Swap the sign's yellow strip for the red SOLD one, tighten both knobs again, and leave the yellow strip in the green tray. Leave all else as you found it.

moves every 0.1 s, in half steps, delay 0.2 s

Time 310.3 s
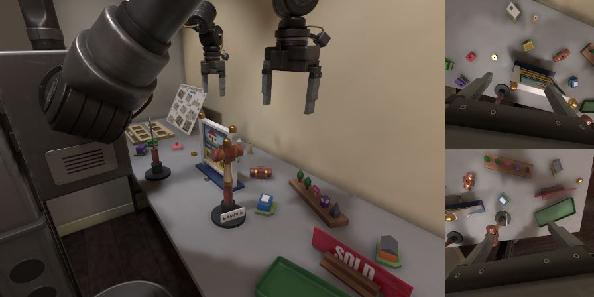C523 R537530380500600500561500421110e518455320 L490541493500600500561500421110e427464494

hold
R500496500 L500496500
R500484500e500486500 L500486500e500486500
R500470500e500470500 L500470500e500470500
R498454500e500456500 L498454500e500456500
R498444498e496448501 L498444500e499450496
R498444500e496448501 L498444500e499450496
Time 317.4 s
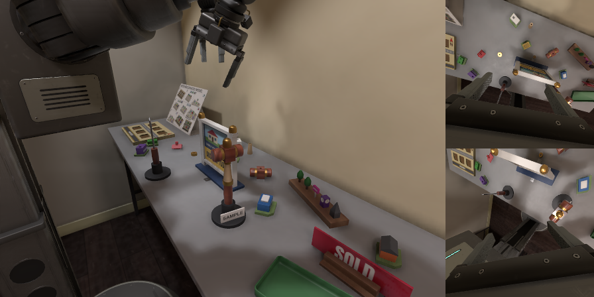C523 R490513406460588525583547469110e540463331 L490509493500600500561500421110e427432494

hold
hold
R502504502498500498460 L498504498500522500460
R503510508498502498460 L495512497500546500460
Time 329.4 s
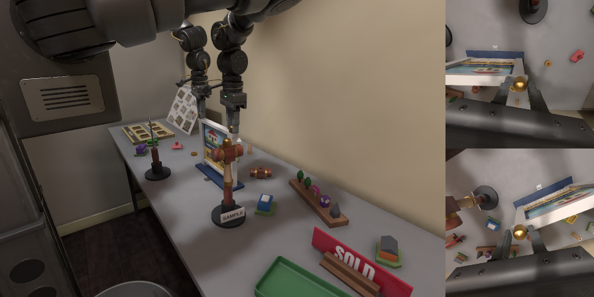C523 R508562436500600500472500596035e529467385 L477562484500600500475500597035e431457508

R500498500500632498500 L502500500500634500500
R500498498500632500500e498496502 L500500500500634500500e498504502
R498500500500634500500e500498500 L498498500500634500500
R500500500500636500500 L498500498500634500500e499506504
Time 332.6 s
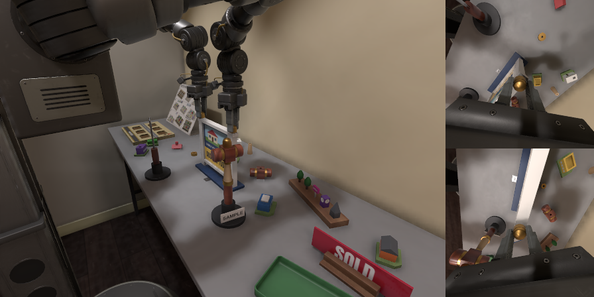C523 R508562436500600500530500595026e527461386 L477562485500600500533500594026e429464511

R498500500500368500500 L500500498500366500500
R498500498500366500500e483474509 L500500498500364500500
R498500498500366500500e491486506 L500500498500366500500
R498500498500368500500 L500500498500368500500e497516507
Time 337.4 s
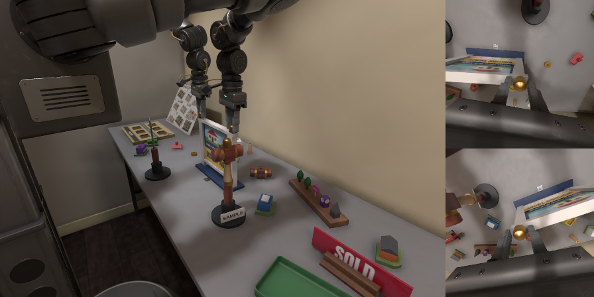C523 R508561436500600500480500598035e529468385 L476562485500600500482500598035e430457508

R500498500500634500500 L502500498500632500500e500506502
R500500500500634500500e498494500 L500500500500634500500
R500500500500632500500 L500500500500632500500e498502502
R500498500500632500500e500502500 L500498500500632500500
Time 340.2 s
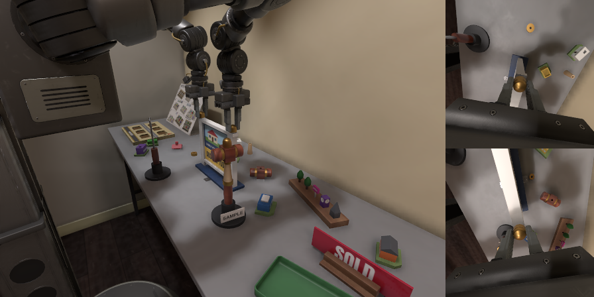C523 R508562436500600500576500564026e528464385 L477562485500600500577500563026e430460509

R498498500500366500500 L500494498500366498500e496516509
R498498500500366500500 L500494498500366500500e497506505
R498498498500366500500 L500494498500366500500
R498498498500366500500e483472509 L500494498500366500500
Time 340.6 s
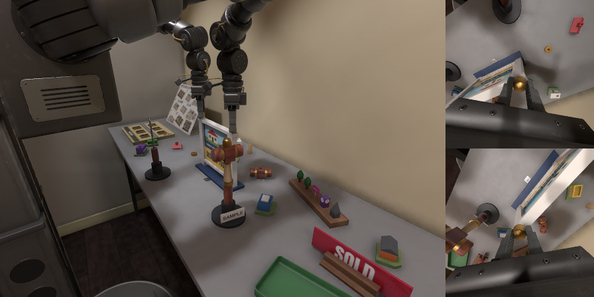C523 R508561436500600500498500600026e526460387 L477562485500600500500500600026e429465512

R498498498500366500500e487482508 L500494498500366500500
R498498498500368500500e494492503 L500494498500368500500e497510505
R498498498500366500500 L500494498500368500500e502498498
R498498498500366500500e495496505 L500494498500368500500
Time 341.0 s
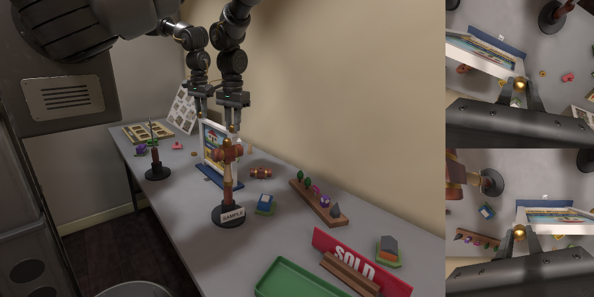C523 R508561436500600500420500560026e523455388 L477562485500600500421500562026e428468513

R498498498500366500500e502504500 L500494498500366500500e502492498
R498498498500368500500 L500494498500366500500e500490498
R498498498500366500500e502504500 L500494498500366500500
R500498498500366500500 L500494498500366500500e502498498
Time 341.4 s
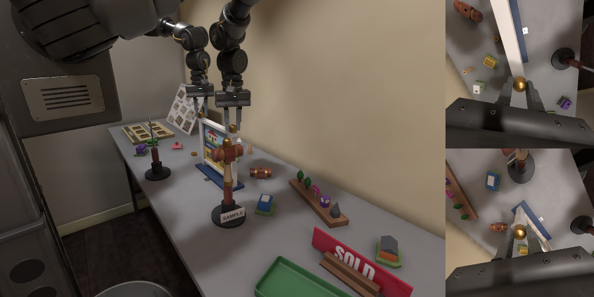C523 R508561436500600500403500476026e523454388 L476562485500600500402500478026e428469513

R500498498500368500500e502502500 L500494498500368500500e500498498
R500498498500368500500e500502500 L500494498500368500500e500500500
R500498498500368500500 L500494498500366500500e498506502
R500498498500372500500 L500494498500370500500
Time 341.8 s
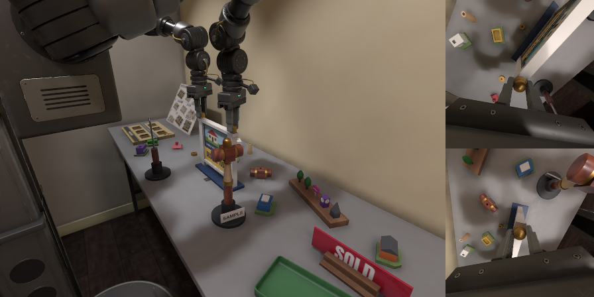C523 R508561436500600500459500409026e523454388 L476562485500600500456500410026e428468513

R500498500500398500500 L500494498500400500500e500498500
R500498500500432500500 L500494498500432500500e501484496
R500498500500452500500 L500494498500452500500
R500498500500456500500 L500494498500456500500
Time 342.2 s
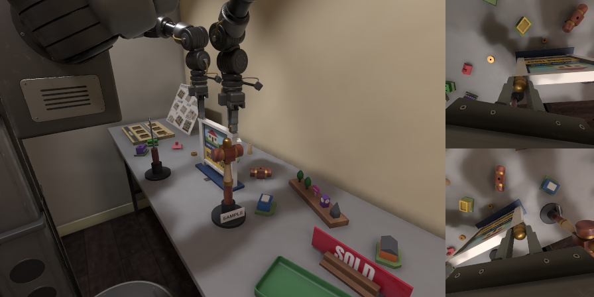C523 R508561436500600500537500407026e521452389 L476562485500600500535500406026e428469513

R498498500500456500500e472470515 L500496498500458500500
R498500500500460500500e430436541 L502496498500460500500e494554513
R498498500500472500500e425436544 L500494498500470500500e493568518
R500498500500486500500
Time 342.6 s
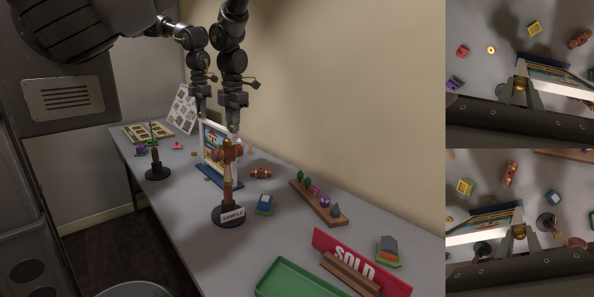C523 R508561436500600500560500420026e519450390 L476562485500600500557500418026e428470514

hold
hold
hold
hold
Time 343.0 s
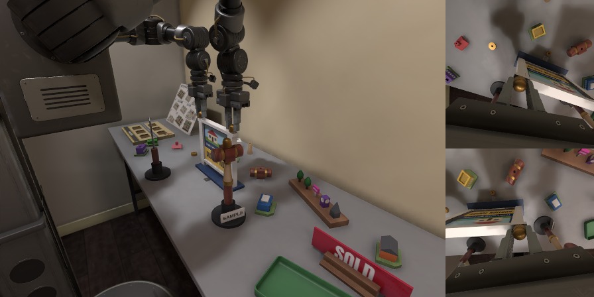C523 R508561436500600500567500426026e510442396 L476562485500600500565501424026e428478515

R500498500500500500510 L500496500500500500510
R500498500500500500509 L500496500500500500509
hold
hold
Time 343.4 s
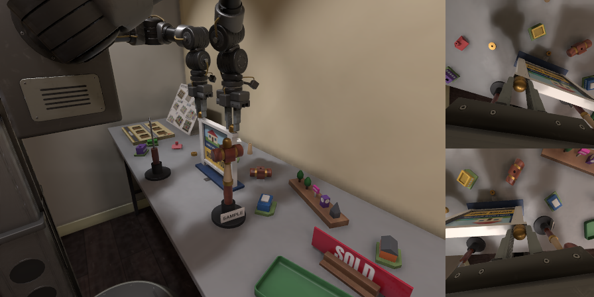C523 R508561436500600500567500426026e510442396 L476562485500600500565501424026e428478516

R498500500500520500500e513508492 L498500498500520500500e500484498
R498500500500566500500e549540471 L500500498500566500500e506440489
R500500498500608500500e577570455 L500500498500608500500e507420480
R503500495500630500500e568568461 L500498500500628500500
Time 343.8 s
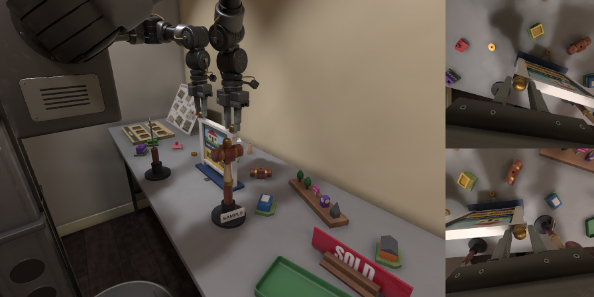C523 R508561436500600500561500421035e511442396 L476561485500600500559500419035e428477515

R503500495500632498500 L500500498500632500500
R500500502500632498500 L500500500500632500500
R495500505500634500500 L496500503500634500500
R496500503500632500500 L498498502500632500500
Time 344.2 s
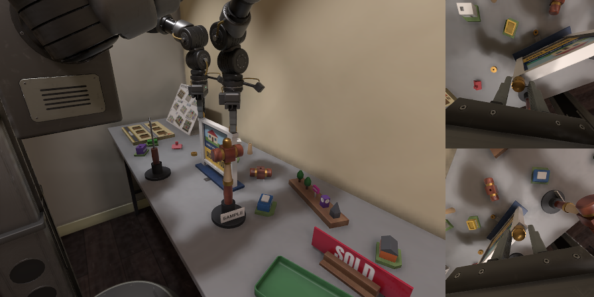C523 R508561436500600500469500405035e523455388 L477561484500600500467500406035e429465512

R500500498500632500500 L500498500500632500500
R502500498500634500500e511522494 L502498498500636500500e505474485
R500500498500634500500 L500500498500634500500
R498500500500634500500 L500500500502634500500
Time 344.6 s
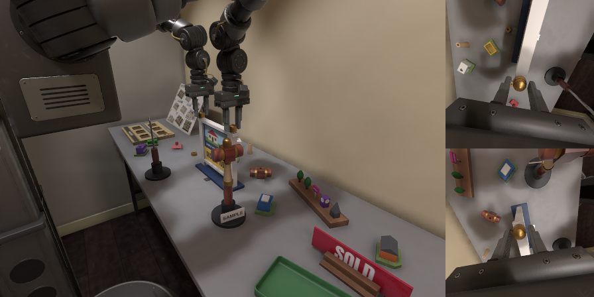C523 R508561436500600500411500454035e526459387 L476561485500600500410500456035e429463511

R498500500500632498500 L498500500500632500500e507476484
R500500500500632498500e508516497 L500500500500634500500e504486491
R500500500500632500500e504506497 L500498500500632500500
R500500500500632500500 L500500500500632500500e500500500
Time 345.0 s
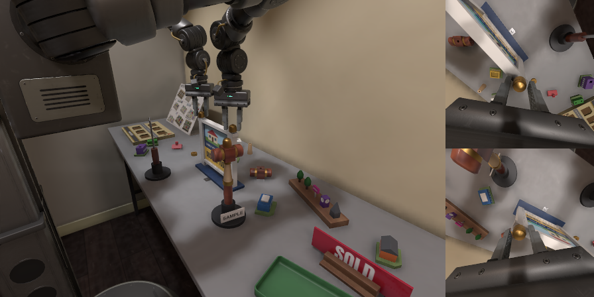C523 R508561436500600500409500541035e528464385 L476561485500600500410500543035e430458508

R500498500500634500500 L500498500502634500500e498502502
R500498500500634500500 L500500500500632500500
R500500500500634500500e504510497 L500500500500634500500e500500500
R500500500500634500500e500500502 L500500500500634500500e498504502
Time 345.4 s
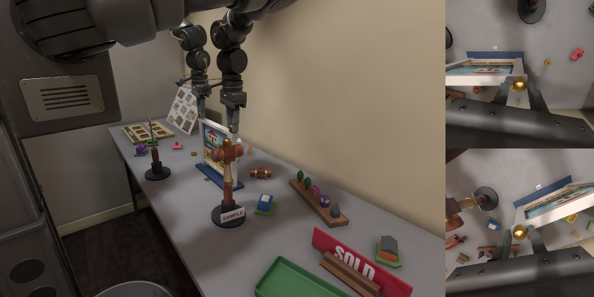C523 R508561436500600500475500597035e529466385 L476561485500600500477500597035e430457508

R500500500500634500500 L500500500500634500500
R498500500500632500500e498496502 L498500500500632500500e498502502
R500500498500634500500 L500500500500634500500
R500498500500632500500e500500500 L500498498500632500500e497504505
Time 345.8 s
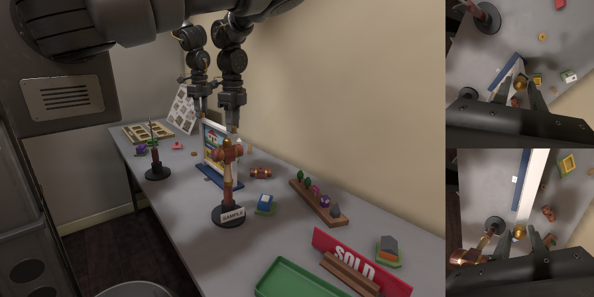C523 R508561436500600500560500580035e530468385 L476561485500600500562500578035e430457508

R500500498500634500500e500500500 L500500500500634500500
R500500500500632500500e496494503 L500500500500632500500
R500500500500620500500 L500500500500622500500
R498500500500592500500 L500498500500592500500
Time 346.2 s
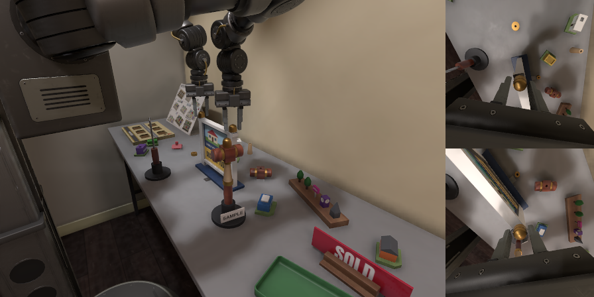C523 R508561436500600500600500503035e530468385 L476561485500600500600500501035e430457508

R500500500500564500500 L500498498500562500500
R500500500500548500500 L500500500500546500500
R500500500500544500500 L500500500500544500500e507482484
R498498500500544500500e508526497 L500502498500546500500e520452454
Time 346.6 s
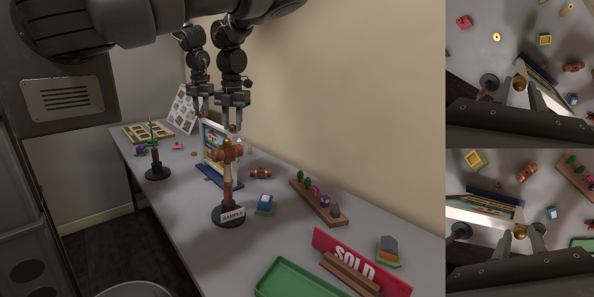C523 R508561436500600500585500447035e530469385 L476561485500600500584500446035e431454505

R500500498500536500465e509542494 L500500498500538500465e529432427
R502500498500520500500 L500496500
L500496500500506500500
R500500500
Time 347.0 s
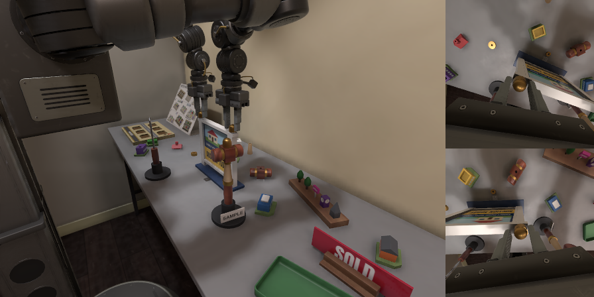C523 R508561436500600500568500427028e531474384 L476562485500600500566500425029e434446498

R500500500500500500500
hold
R500500500
hold
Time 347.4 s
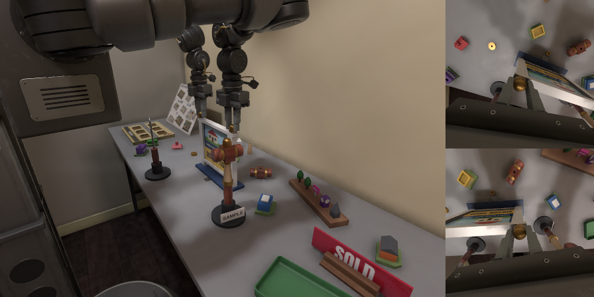C523 R508561436500600500567500426026e531476384 L476562485500600500565500424026e435444495

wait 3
L500496498
hold
hold
R498500500500450500500e491456506 L502496498500450500500e484528535
R500500500500400500500e485438509 L502496498500400500500e471566573
R500500500500370500500 L500496498498368498500e471576574
R500500500500368500500 L500496498498368498500
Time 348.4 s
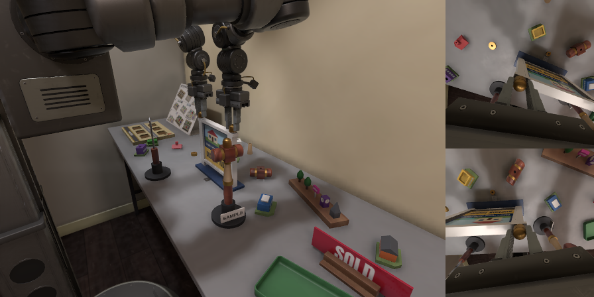C523 R508561436500600500573500432026e531473384 L476562485500600501572501430026e434446497

R500500500500368500500e489476508 L500496498500368498500
R500500500500366500500 L500496498500368498500
R498500500500366500500 L500496498500366498500
R498500500500366500500 L500496498500366498500
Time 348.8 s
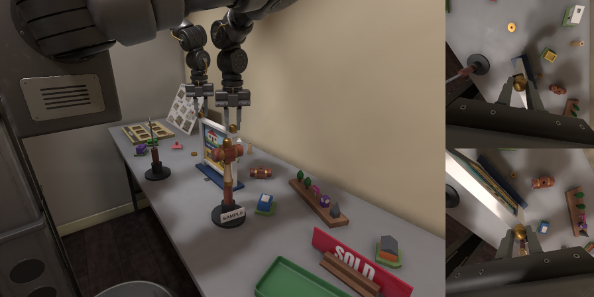C523 R508561436500600500599500513026e529465385 L476561485500600501599500511026e431457507

R498500500500368500500 L500496498500366498500
R498500500500366500500 L500496498500364498500
R498500500500366500500 L500496498500366498500e494520511
R498500500500366500500 L500496498500366498500e497508505
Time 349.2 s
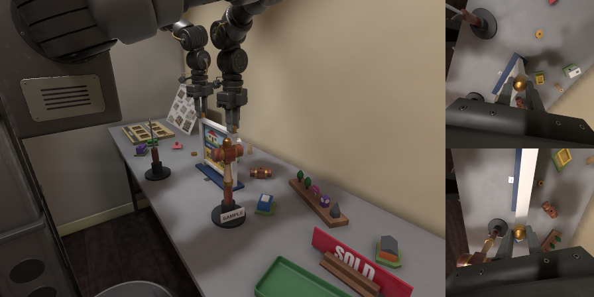C523 R508561436500600500551500586026e527461386 L477561485499600500553500585026e429462510

R498500498500366500500 L500496498500368498500
R498500498500366500500e482472511 L500496498500366500500
R498500498500366500500 L500496498500366500500
R498500498500368500500e493492505 L500496498500366500500e497512505
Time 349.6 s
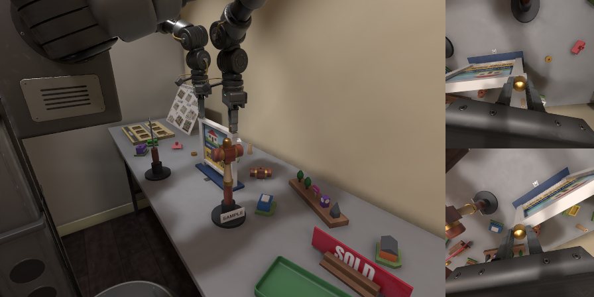C523 R508561436500600500465500594026e525457387 L477561485500600500467500594026e429465512

R498500498500368500500 L500496498500368500500e502498498
R498500498500364500500e498500502 L499496496500366500500
R498500498500366500500e502504500 L499496496500368500500e500494498
R498500498500366500500 L499496496500366500500e502496498
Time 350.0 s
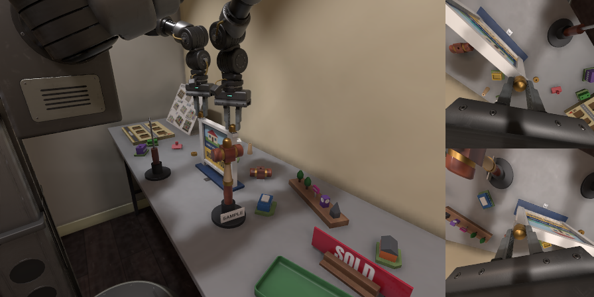C523 R508561436500600500402500520026e523454389 L477561485500600500403500522026e428468513

R498500498500366500500e500502500 L499496496500366500500e500498500
R500500498500368500500e502504500 L499496496500368500500e502496498
R500500498500366500500 L500496498500366500500
R500500498500368500500e502504500 L500496498500368500500e500502502
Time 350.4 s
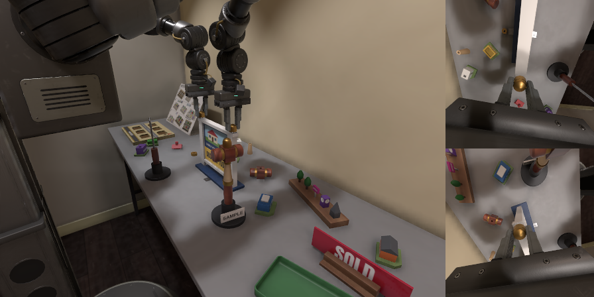C523 R508561436500600500417500445026e522454389 L476561485500600500415500447026e428468513

R500500498500368500500 L500496498500368500500e498502502
R500500498500374500500 L502496498500372500500
R500500500500404500500 L502496498500402500500
R500500500500436500500 L502496498500434500500e500498500
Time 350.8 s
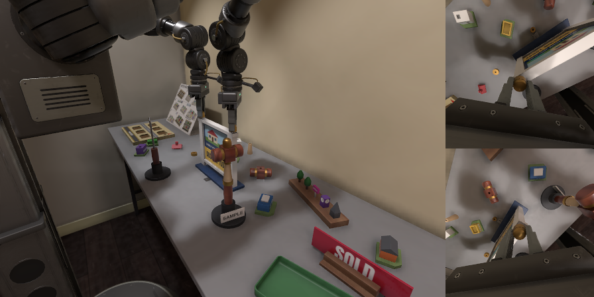C523 R508561436500600500492500400026e523454388 L476561485500600500489500401026e428468513

R500500500500456500500 L500496498500456500500e499480496
R500500500500460500500 L502496498500462500500
R500500500500462500500e483480509 L502496498500462500500
R498500500500462500500e454454527 L501496496500462500500e496532511
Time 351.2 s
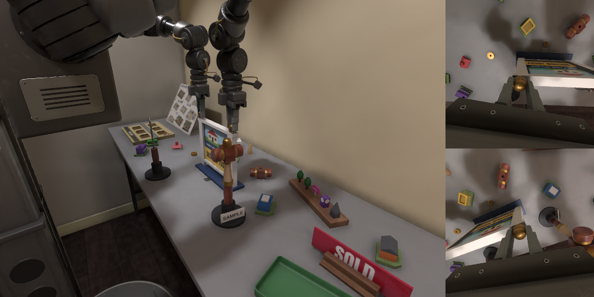C523 R508561436500600500545500411026e521451390 L476561485500600500544500410026e428468513

R498498500500466500500e424432542 L502494498500466500500e493572518
R500492500500478500500 L500488498500478500500e495568515
R500488500 L500484498
hold
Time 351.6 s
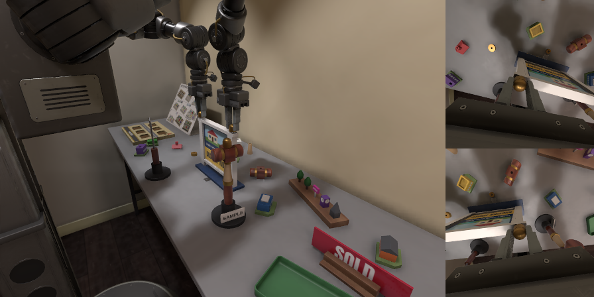C523 R508561436500600500564500423026e513444394 L476561485500600500562501422026e428474515

hold
R500488500502500498510 L500484498500502498510
R500488500502500498509 L500484498500502498509
hold
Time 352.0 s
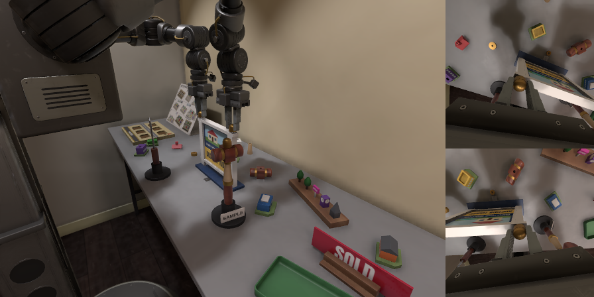C523 R508561436500600499567500426026e510441396 L476561485499600500566501424026e427479516

R497498496500502500500
R500502498500516502500 L498502500500514502500e503488495
R500502502500560502500e544538474 L502504502500560502500e504446487
R500502502500604500500e576572458 L502502502500604500500e507422480
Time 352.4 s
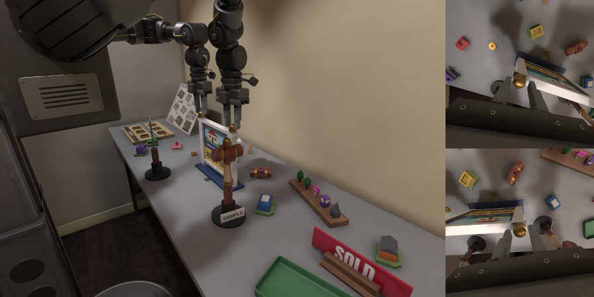C523 R507559436501600500567500425035e510441395 L476559484501600500565500424035e427477516

R502500498500630500500 L500500498500628500500
R503500495500632500500 L499500496500632500500e502462489
R500500498500632500500 L498502498500634500500
R496500503500632500500 L497500505500632500500
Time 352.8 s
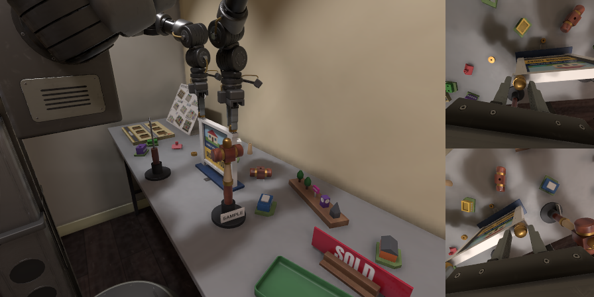C523 R508559436500600500516500401035e520450389 L477559485500600500514500401035e428467513

R496502503500632500500 L496502503500632500500
R500502500500632500500 L500500500500632500500
R502502498500632500500 L502500498500632500500
R502500498500634500500 L502500498500634500500
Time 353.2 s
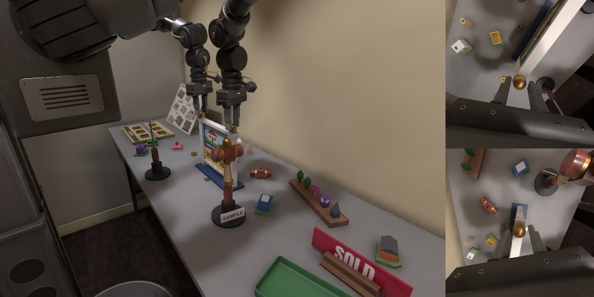C523 R507560436500600500425500434035e525457387 L476560485500600500424500436035e428462511

R500500500500634500500 L500500500502634500500e506476487
R500500500500634500500 L498500500502634500500
R498500500500632500500e504514499 L498500500500634500500
R500502498500634500500 L500500498500634500500
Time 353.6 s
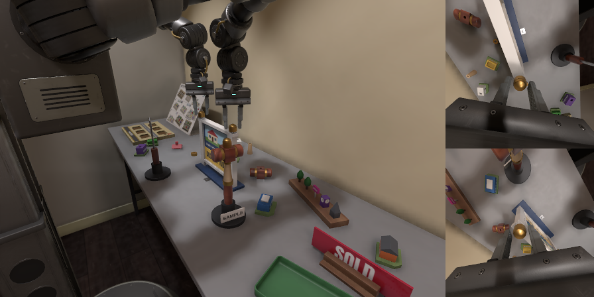C523 R508560436500600500400500506035e527461385 L477560485500600500400500508035e429460510

R500500500500632500500e502512500 L500500500500632500500e503490493
R500500500500632500500 L500500500500630500500
R500500500500634500500 L500500500500634500500e498502502
R500502500500632500500e500508502 L500500500500632500500
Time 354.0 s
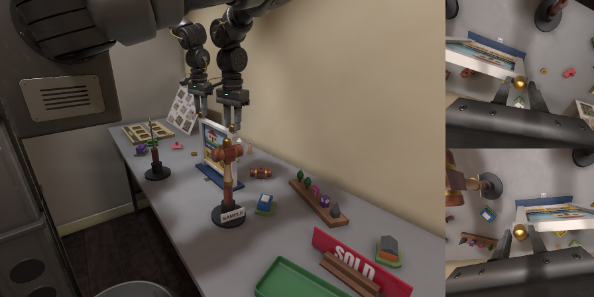C523 R508560436500600500442500582035e529465385 L476560484500600500444500583035e430456508

R500502500500634500500e498500502 L500502500500634500500e500500500
R498500500500632500500 L500500500500632500500e500504502
R498500498500634500500e500500500 L498500500500634500500
R500500500500632500500e500498500 L500500500500632500500e500500500
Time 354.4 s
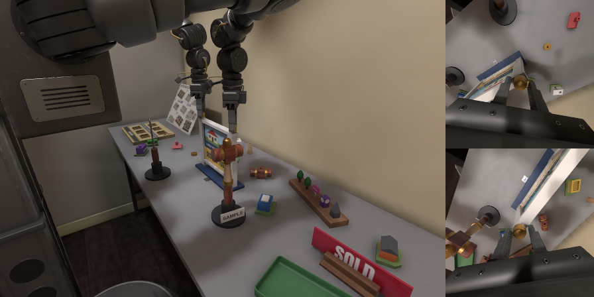C523 R508560436500600500528500596035e529466385 L477560485500600500530500595035e430455507

R500502500500632500500 L500500500500632500500e498502502
R500502500500632500500e500498500 L500502498500632500500
R500502500500632500500 L500502500500632500500
R500498500500624500500e504506497 L500500500500624500500
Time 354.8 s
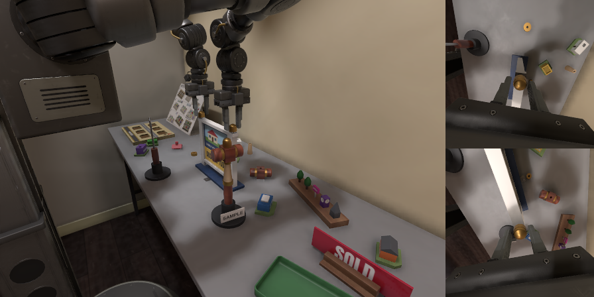C523 R508560436501600500593499538035e529467385 L476560485500600500594500535035e430456507

R500500498500596502500 L498500500500594500500
R500500500500564500500 L500500500500564500500
R500502500500546500500 L500500500500548500500
R498500502500542500500 L500500500500544500500e506486487
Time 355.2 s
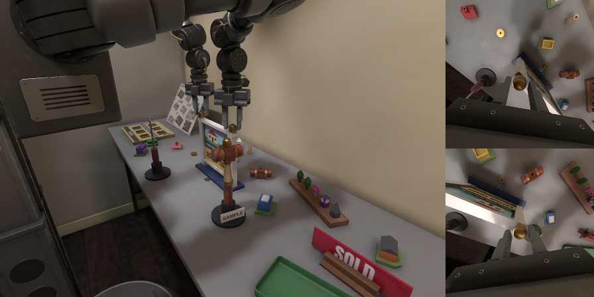C523 R508561436500600500589500455035e530469384 L476561485500600500589500454035e431453505

R500500500500544500500e505520495 L500500498500544500500e514464465
R500500498500540500465e509538494 L501500496500538500465e526440432
R501500496500524500500 L500498498500522500500e522448441
L500496500500508500500
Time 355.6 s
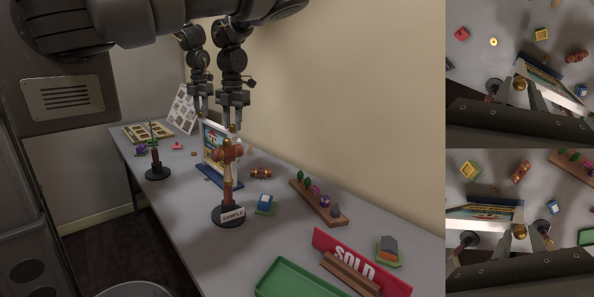C523 R508561436500600500572500431035e531473384 L476561485500600500570500429035e434446498

hold
hold
hold
hold
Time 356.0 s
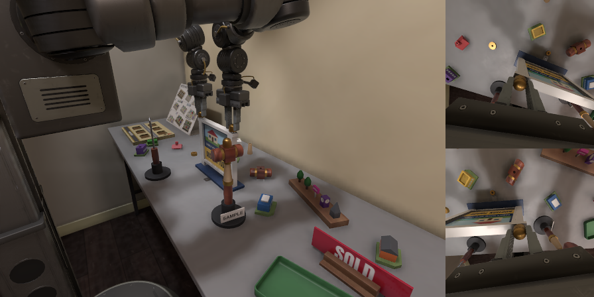C523 R508561436500600500567500426026e531475384 L476561485500600500565500424026e435443494

hold
R498500500500454500500e491462506 L502498498500454500500e485530537
R500498500500406500500e485442509 L502498498500408500500e471562573
R500498500500376500500 L502498498500378498500e468576579
R500498500500376500500 L500498500500376498500
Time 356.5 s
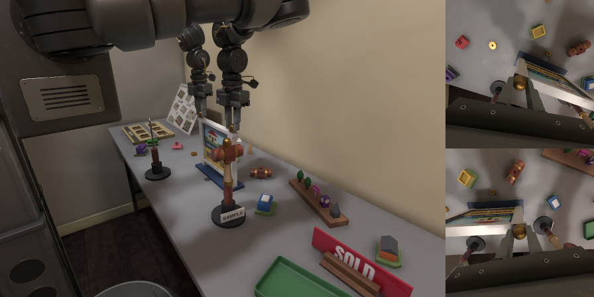C523 R508561436500600500573500431026e531473384 L476561485499600501571501430026e435445496

R500498500500374500500e489474508 L500498500500372498500
R500498500500376500500 L500498500500374498500
R498498500500376500500 L500498500500374498500
R498498500500376500500 L500498500500376498500
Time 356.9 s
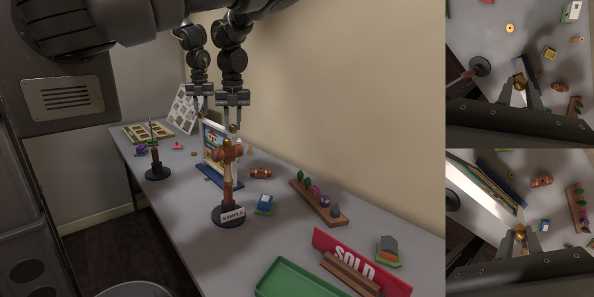C523 R508561436500600500600500507026e529465385 L476561485499600500600501505026e431456507

R498498500500376500500 L500498500500376498500
R498498500500384500500 L498498498502384498500
R498492500500420500500 L498492498502422498500
R498488500 L498488498500466500500
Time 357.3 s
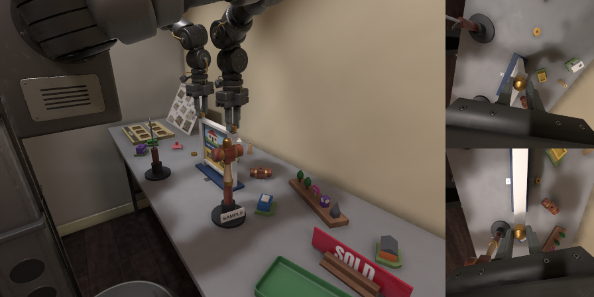C523 R508561436500600500561500579026e527462386 L477561485499600500563501578026e429461510

L498486498
hold
hold
R498486500500454500500 L498486498502454500500
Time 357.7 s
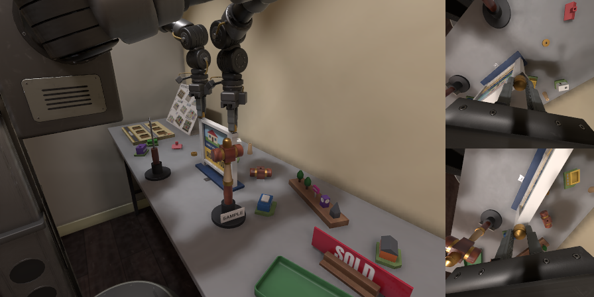C523 R508561436500600500530500595026e527460386 L477561485500600500532500595026e429463511

R498486500500408500500 L498486498502408500500e497504505
R498486500500378500500 L498486498500378498500e493506507
R498486498500378500500e485468505 L498486498500378500500
R498486498500378500500e483466505 L497486496500378500500
